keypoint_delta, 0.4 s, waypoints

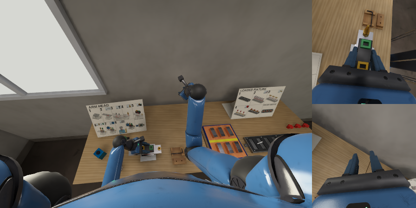R 180 505 489, -4 71 71, 67 -50 54, 35. L -60 766 190, 64 77 5, 7 0 -100, 40. Base. Camera 893, 0 80 60, 100 0 0

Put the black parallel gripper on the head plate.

R501501500499501500499501501 L502496499497502515499502486 B500500500
